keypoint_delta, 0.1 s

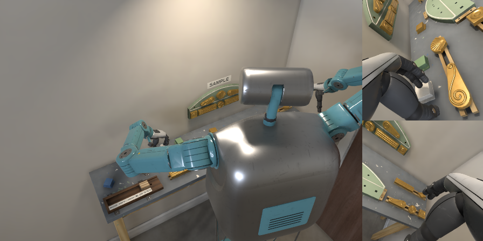R 603 851 1095, 0 100 0, -23 0 97, 96, tips 15 -12 123, 21 106 124, 4 106 125. L -155 1088 1057, 0 100 -1, -72 0 -69, 46, tips 15 -17 124, 24 -77 126, 7 -78 125. Base. Camera 1151, -3 65 76, 100 4 0

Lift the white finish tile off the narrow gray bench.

R500500500500500500500500500 L511505533486500510510500494t500500500i500500500m500500500 B500500500
